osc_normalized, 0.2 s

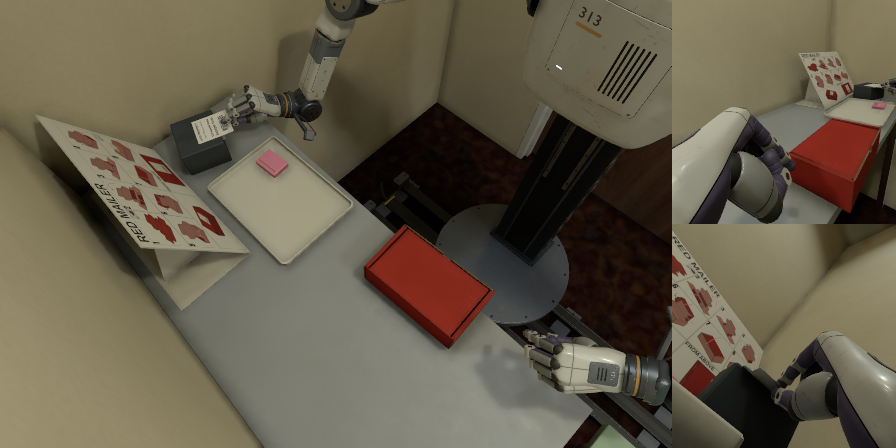R 506 -631 895, 91 -37 -17, 22 8 97, 0, tips 15 43 124, 16 54 125, 6 44 67, -10 40 60, -21 40 54. L 435 189 951, -2 -72 -69, -78 44 -44, 0, tips 21 -44 80, 17 -48 125, 6 -43 74, -10 -40 66, -23 -39 60. Base. Camera 760 143 1725, -27 -39 -88, -74 67 -8

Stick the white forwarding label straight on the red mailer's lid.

[-0.065, 0.025, 0.020, 0.004, -0.004, 0.009, 1.00, 0.000, 0.000, 0.000, 0.000, 0.000, 0.000, 0.000, 0.001, -0.012, 0.001, 0.005, -0.010, -0.002, 0.006, -0.013, 0.000, 0.000, 0.000, 0.000, 0.000, 0.000, 1.00, 0.000, 0.000, 0.000, 0.000, 0.000, 0.000, 0.000, 0.000, 0.000, 0.000, 0.000, 0.000, 0.000, 0.000, 0.000, 0.000, 0.001, -0.001]
